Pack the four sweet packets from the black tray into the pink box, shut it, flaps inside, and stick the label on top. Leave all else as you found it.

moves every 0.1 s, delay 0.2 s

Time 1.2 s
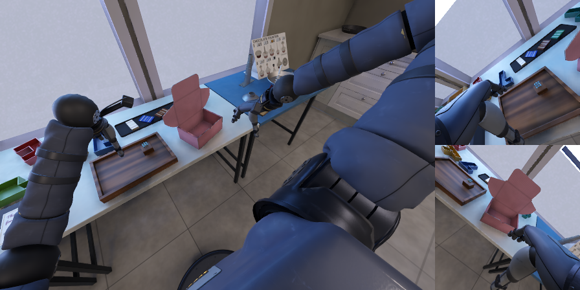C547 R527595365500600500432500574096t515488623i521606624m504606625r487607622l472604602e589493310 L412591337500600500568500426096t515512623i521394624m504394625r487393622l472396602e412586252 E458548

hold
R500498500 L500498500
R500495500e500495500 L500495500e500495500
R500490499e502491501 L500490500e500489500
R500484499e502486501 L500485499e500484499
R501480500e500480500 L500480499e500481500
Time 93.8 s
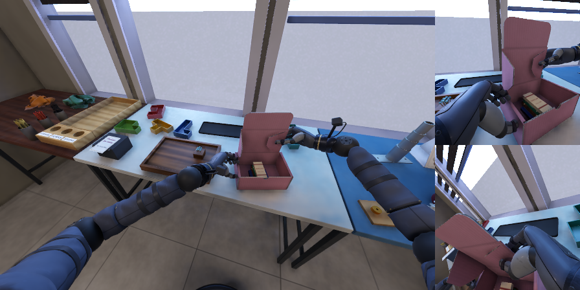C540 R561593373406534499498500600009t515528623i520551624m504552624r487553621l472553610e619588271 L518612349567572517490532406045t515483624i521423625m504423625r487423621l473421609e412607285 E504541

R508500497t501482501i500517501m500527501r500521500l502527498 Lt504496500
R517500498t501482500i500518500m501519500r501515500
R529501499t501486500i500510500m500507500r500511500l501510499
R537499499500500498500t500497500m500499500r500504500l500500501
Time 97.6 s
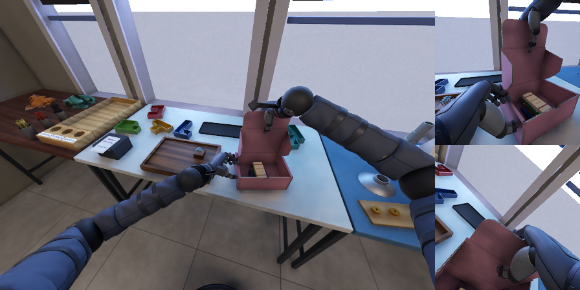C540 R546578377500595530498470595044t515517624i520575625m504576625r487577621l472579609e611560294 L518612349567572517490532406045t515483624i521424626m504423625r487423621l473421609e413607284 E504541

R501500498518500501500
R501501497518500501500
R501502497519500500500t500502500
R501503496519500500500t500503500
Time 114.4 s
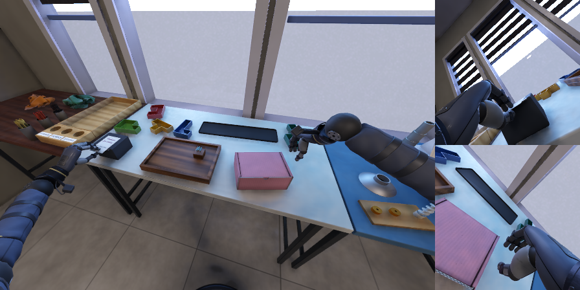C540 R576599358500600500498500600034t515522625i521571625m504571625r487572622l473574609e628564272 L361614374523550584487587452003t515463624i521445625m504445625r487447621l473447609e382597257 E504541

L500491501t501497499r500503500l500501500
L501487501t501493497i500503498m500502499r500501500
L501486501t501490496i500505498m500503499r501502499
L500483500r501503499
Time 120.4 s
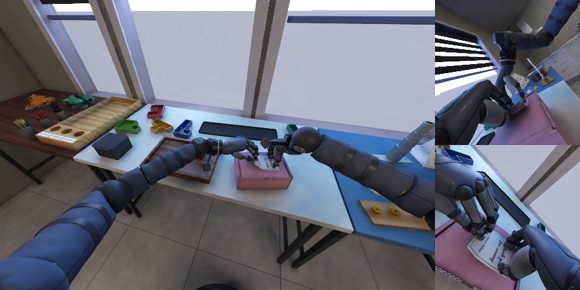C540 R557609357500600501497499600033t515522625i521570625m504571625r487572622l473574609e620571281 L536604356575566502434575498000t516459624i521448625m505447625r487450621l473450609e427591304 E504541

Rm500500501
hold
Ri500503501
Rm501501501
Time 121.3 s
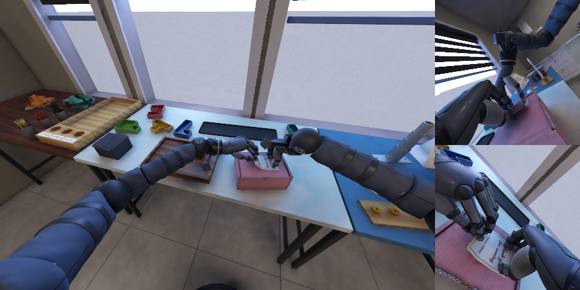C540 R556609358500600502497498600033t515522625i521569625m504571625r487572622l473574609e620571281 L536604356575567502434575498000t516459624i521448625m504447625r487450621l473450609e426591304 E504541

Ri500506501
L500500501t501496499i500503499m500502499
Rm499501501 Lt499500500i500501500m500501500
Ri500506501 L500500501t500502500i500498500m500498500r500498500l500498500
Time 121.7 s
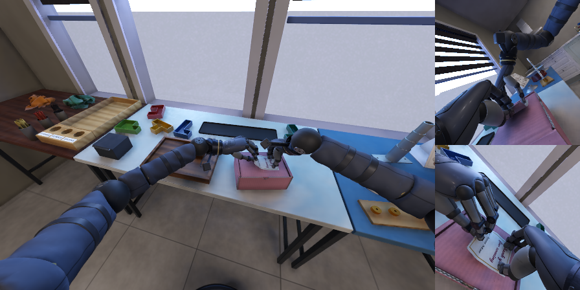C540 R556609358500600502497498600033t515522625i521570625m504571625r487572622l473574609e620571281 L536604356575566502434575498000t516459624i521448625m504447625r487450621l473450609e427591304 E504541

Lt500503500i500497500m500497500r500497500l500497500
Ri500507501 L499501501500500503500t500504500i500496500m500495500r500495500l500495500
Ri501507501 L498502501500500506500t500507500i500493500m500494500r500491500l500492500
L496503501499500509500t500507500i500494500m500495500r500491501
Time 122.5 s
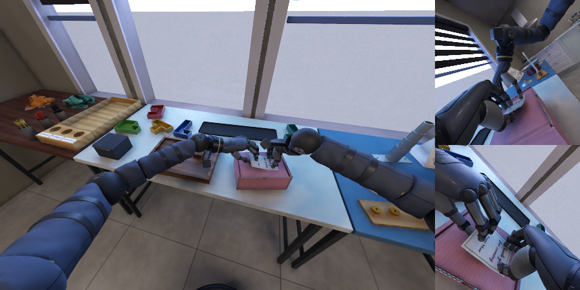C540 R556609357499600502497498600034t515522625i522573625m504571625r487572622l473574609e620571281 L534605356564577502423564498014t514468624i521439625m504439625r487439621l473438609e424584308 E504541

Ri499504501m500502501 L494500501500500508500t500499500e496483506
Rm501502500 L495501501499500508500t500497500
Ri499503500 L494501501499500508500
L490501501500500506500
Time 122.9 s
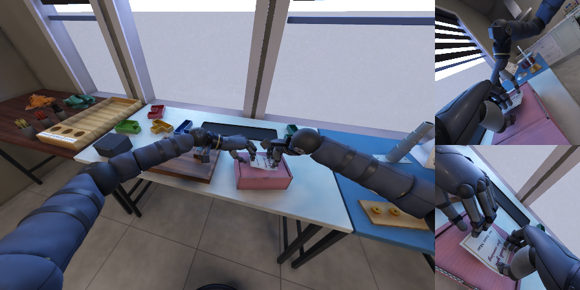C540 R556609358499600502497498600035t515522625i522573626m504571626r487572622l473574609e620571281 L530605356553585502415553498015t515469624i521439625m504439625r487439621l472436609e422576310 E504541

Ri499502500 L484500501
L480499500500500500500
Ri499501501 L481499501500500498500
Ri500500501m499501501 L487500501
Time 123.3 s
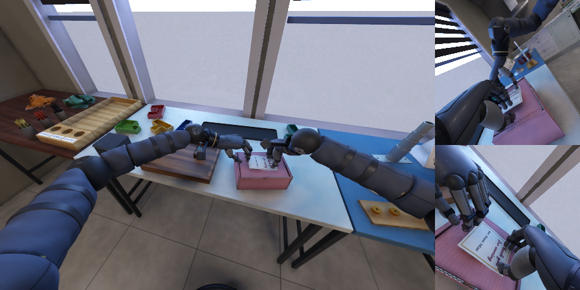C540 R556609358499600502497498600036t515522625i521574625m505572625r487572622l473574609e620571281 L524605356549587502413549498014t515468624i521439625m504439625r487439621l472436609e417573309 E504541

hold
R503508499
Ri500499500
hold
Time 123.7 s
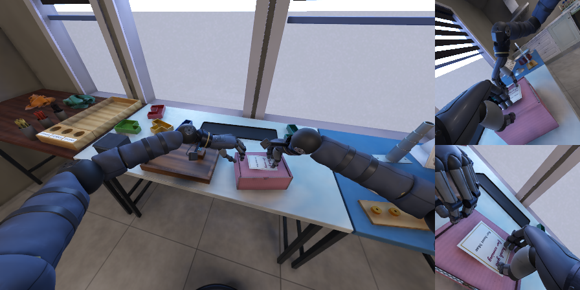C540 R556609358499600502497498600035t515522625i521573626m504572626r487572622l473574609e620571281 L520605355550586502414550498014t515468624i521439625m504439625r487439621l472436609e414574308 E504541

hold
Rm500500499 L492504500499500499500
Ri499498500m500500499 L484509499
R502506499i499498500m500499500 L480518498500501498500
R501504499497501499500i499497500 L482525498500501497500
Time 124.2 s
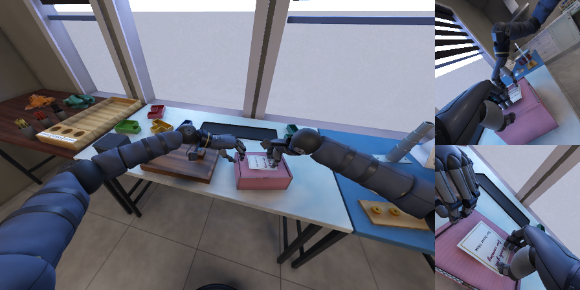C540 R556609358499600502497498600035t515522625i521573626m504572625r487572622l473574609e620571281 L518606355551586501414551497014t515468624i521439625m504439625r487439621l472436609e411575306 E504541

R496504499 L493524500
R489504499 L504517500
R481504499i501497500 L507509500
R476504499 Lm500498501
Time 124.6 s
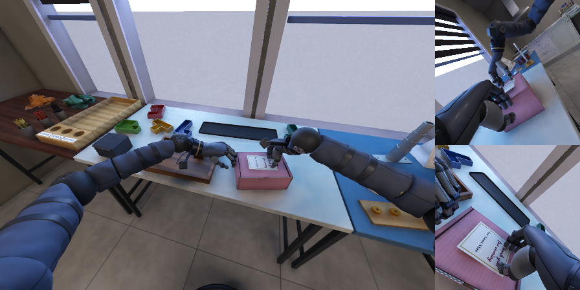C540 R555609357500600501498499600034t515522625i520571626m504571625r487572622l473574609e618571283 L513615354554584501416554498014t515468624i521439625m504439625r487439621l472436609e410582303 E504541

R475504499i501500500
R475504500 Lm499497502
R476503500i501502500 L502504500m499497502
R476503500i501503500m500501500 Lm499496502
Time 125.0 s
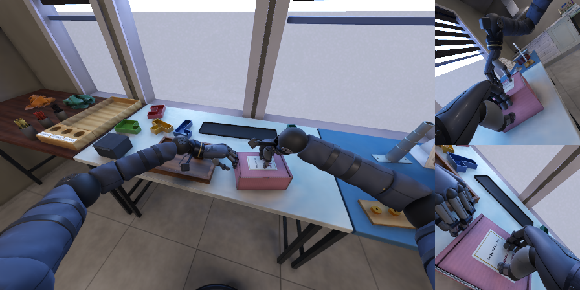C540 R545609357500600501498499600032t515522625i521568625m504571625r487572622l473574609e612573289 L514615354554584501416554498013t515468624i521439625m504440624r487439621l472436609e411582303 E504541

R479503500i501504501
R484503501e489499509 Lm500496502
R491503501 Lm500496502
Ri500503500 Lm500496502
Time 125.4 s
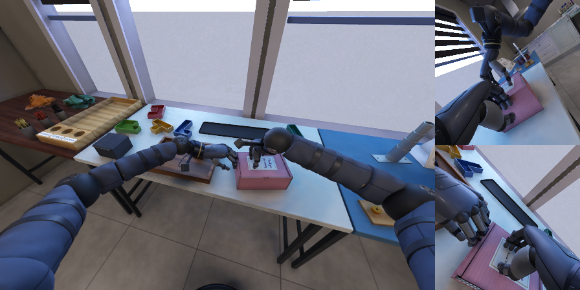C540 R536609357500600501498499600033t515522625i521570625m504571625r487572622l473574609e606574293 L514615354554584501416554498013t515468624i521439625m504440625r487439621l472436609e411582303 E504541

Ri500503500 Lm500495502
hold
R501502500t500496500i500507501m500504501r500504500l500504500 L502503500t500504500i500495500m499490502r500495500l500496500
R501495500t500488500i500517500m500513500r500512500l500513500 L498499500t500513500i500487500m499482501r500487500l500488500
R503486500t500483500i501525499m501520500r500514500l500514500 L493492500t500521500i500480500m499473500r500481500l499481501
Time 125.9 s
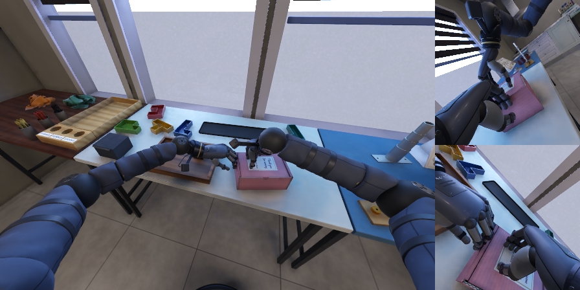C540 R534609357500600501498499600034t515522625i521571625m504572625r487572622l473574609e606574294 L514616354554584502416554498014t515468624i521439625m504439625r487438621l472436609e411582303 E504541

R511474497i500516499m500516499r500513500 L486481501t500524500i500477500m500469498r500477500l499480500
R521466492i500504500m500507500 L479473500m501474497l501487500
R533466487i500496501m499500500l500501500 L474466498m501493499
R541469484m500498500l500502500 L473463499m500505501
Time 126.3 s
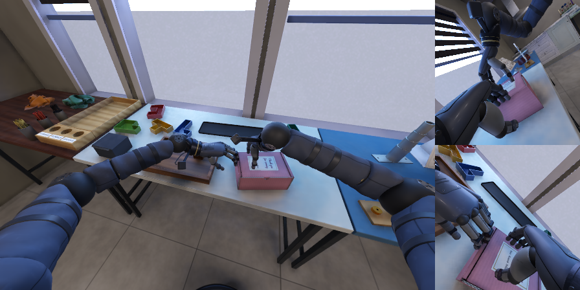C540 R537601355500600500498500600071t515506625i521594625m504591625r487588622l473589609e609569292 L509610354553585501416553498064t515491625i521415625m503408625r487415622l471414610e405578301 E504541

R542473483i500498500l500503499 L476464500m500509501l500498499
R539476485e526484474 L479468500
R529481489e520486479 L484477500
R519487493 L489485500
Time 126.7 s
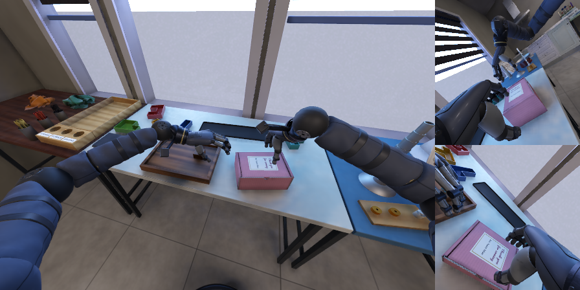C540 R552590350500600500498500600070t515504625i521589626m504589625r487589622l473590609e619564284 L499597354553585501415553498072t515496624i521411625m504408625r487410622l473411609e398572299 E504541

R509494497 L495493500
L499498500
hold
hold
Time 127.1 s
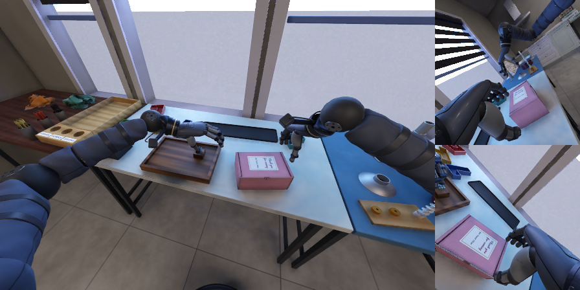C540 R561583347500600500498500600070t515504625i521589625m504589625r487589622l473590609e625560278 L494589354553585501415553498071t515496624i521411625m504410625r487410622l472409608e395568298 E504541

hold
hold
hold
hold
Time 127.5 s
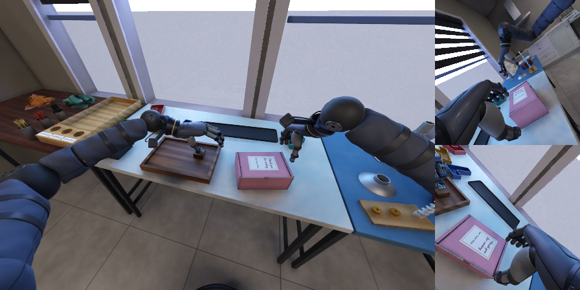C540 R561583347500600500498500600070t515504625i521589625m504589625r487589622l473590609e625560278 L494589354553585501415553498071t515496624i521411625m504410625r487410622l472409608e395568298 E504541

hold
hold
hold
hold
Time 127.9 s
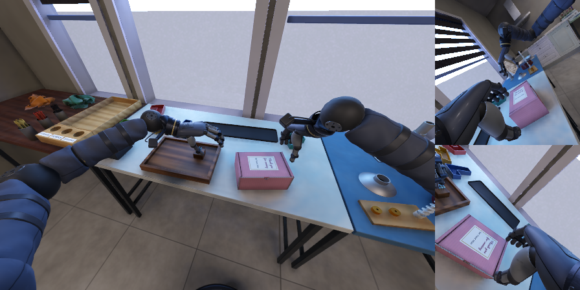C540 R561583347500600500498500600070t515504625i521589625m504589625r487589622l473590609e625560278 L494589354553585501415553498071t515496624i521411625m504410625r487410622l472409608e395568298 E504541

done
